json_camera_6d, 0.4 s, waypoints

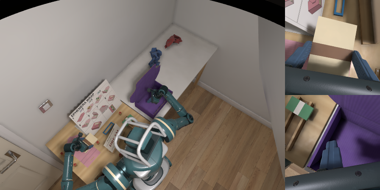R 53 55 1710, -51 44 74, -2 -87 50, 0. L -420 363 1547, 31 6 95, 80 53 -29, 83. Base. Camera 2461, 2 -50 -86
{"right": {"position": [0.053, 0.055, 1.710], "rotation": [-0.857, -0.241, -0.455, -0.022, -0.866, 0.499], "gripper": 0.000}, "left": {"position": [-0.420, 0.363, 1.547], "rotation": [0.519, -0.847, -0.118, 0.798, 0.529, -0.289], "gripper": 0.083}, "base": [0.000, 0.000, 0.000]}

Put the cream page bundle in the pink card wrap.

{"right": {"position": [0.053, 0.055, 1.710], "rotation": [-0.858, -0.240, -0.455, -0.022, -0.866, 0.499], "gripper": 0.000}, "left": {"position": [-0.479, 0.417, 1.593], "rotation": [0.520, -0.847, -0.114, 0.799, 0.529, -0.286], "gripper": 0.078}, "base": [0.000, 0.000, 0.000]}
